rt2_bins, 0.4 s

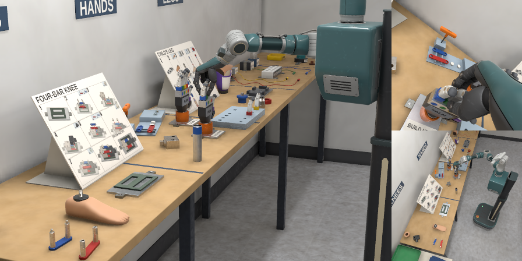R 642 -118 948, 8 2 -100, 98 18 8, 13, tips 15 31 124, 23 58 126, 6 59 125, -10 42 59, -21 41 53. Base. Camera -580 1755 1408, 54 -80 -26, -83 -56 0

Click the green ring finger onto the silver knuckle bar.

0 127 128 130 128 128 128 255 128 132 127 128 126 127 128 127 128 128 129 126 128 129 127 128 128 128
